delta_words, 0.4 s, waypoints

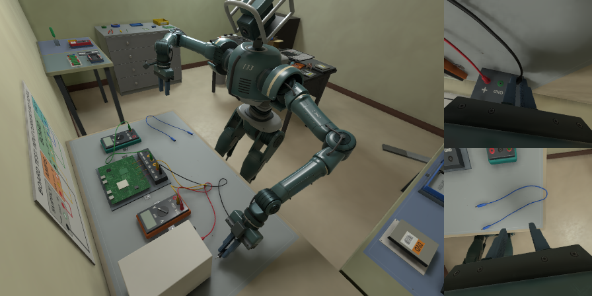R -269 510 1005, -7 99 -7, -70 0 72, 46. L 49 665 270, -58 70 -42, 59 0 -81, 10. Base. Camera 709, 4 66 75, 100 -6 0

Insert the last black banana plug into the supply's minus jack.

R down 1 L down 2 near 2 cw 1 close 10 B500500500
